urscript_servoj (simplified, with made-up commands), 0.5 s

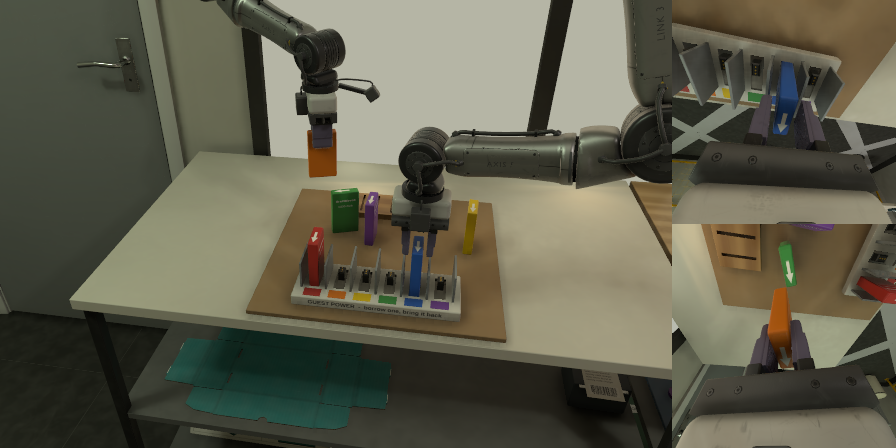R joints -15 56 -70 135 2 -78 -53, 49 -222 225, 0 0 -100, 74 67 0, 19. L joints 4 24 -78 105 9 -81 -77, 140 51 125, 0 0 -100, -42 91 0, 31. Torso joints 650. Base. Camera 887 405 692, -69 -49 -54, -57 82 -1
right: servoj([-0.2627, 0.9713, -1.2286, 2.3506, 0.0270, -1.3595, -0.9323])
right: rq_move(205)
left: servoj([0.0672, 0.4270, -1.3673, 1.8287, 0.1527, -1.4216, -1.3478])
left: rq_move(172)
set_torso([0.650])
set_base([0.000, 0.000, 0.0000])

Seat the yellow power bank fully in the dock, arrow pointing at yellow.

right: servoj([0.1050, 0.7124, -1.3479, 2.3269, 0.2478, -1.6426, -1.5373])
right: rq_move(255)
left: servoj([-0.0646, 0.4856, -1.4549, 2.0046, -0.0079, -1.5143, -1.2773])
left: rq_move(156)
set_base([0.000, 0.000, 0.0002])
